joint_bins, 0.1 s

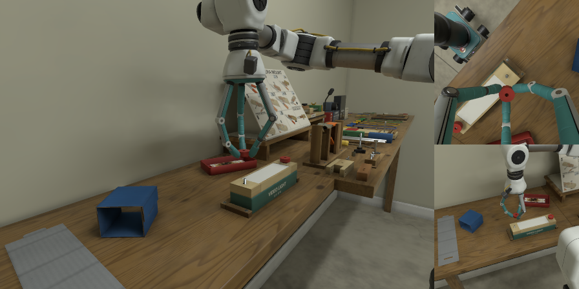R joints 104 7 -82 98 -80 98 -103, 386 128 125, 0 0 -100, 97 26 0, 21, tips 0 -16 198, 14 9 198, -16 8 199. Torso joints 290. Camera 90 526 256, 67 -71 -22, -73 -68 -3

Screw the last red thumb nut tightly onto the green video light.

128 128 128 128 128 128 128 9 128 128 128 128 128 128 128 128 128 128
